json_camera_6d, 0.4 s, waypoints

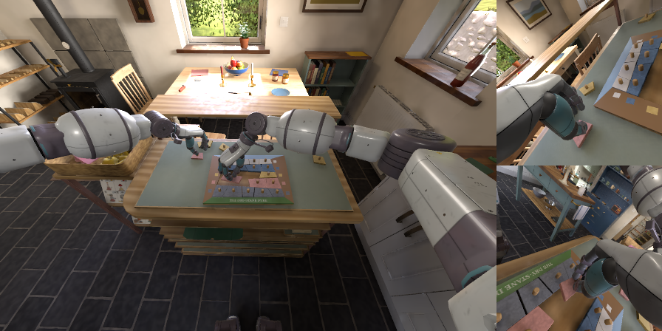R -71 41 731, -6 68 74, -92 26 -31, 0, tips 22 49 153, 34 70 155, 9 67 154. L -247 -83 846, 4 62 78, -59 64 -48, 26, tips 22 -35 153, 34 -81 155, 9 -81 154. Base. Head 0 49. Camera 662, 0 -66 -75
{"right": {"position": [-0.071, 0.041, 0.731], "rotation": [0.398, 0.692, -0.602, -0.915, 0.255, -0.311], "gripper": 0.000, "thumb": [0.022, 0.049, 0.153], "index": [0.034, 0.070, 0.155], "middle": [0.009, 0.067, 0.154]}, "left": {"position": [-0.247, -0.083, 0.846], "rotation": [0.803, 0.443, -0.399, -0.595, 0.644, -0.481], "gripper": 0.026, "thumb": [0.022, -0.035, 0.153], "index": [0.034, -0.081, 0.155], "middle": [0.009, -0.081, 0.154]}, "base": [0.000, 0.000, 0.000], "head": [0.002, 0.850]}

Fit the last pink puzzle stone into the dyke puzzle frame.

{"right": {"position": [-0.095, 0.046, 0.746], "rotation": [0.546, 0.637, -0.545, -0.836, 0.367, -0.408], "gripper": 0.000, "thumb": [0.022, 0.055, 0.151], "index": [0.033, 0.068, 0.154], "middle": [0.009, 0.064, 0.153]}, "left": {"position": [-0.276, -0.082, 0.864], "rotation": [0.818, 0.431, -0.381, -0.574, 0.659, -0.486], "gripper": 0.026, "thumb": [0.021, -0.035, 0.153], "index": [0.034, -0.081, 0.154], "middle": [0.009, -0.082, 0.155]}, "base": [0.000, 0.000, 0.000], "head": [0.001, 0.848]}
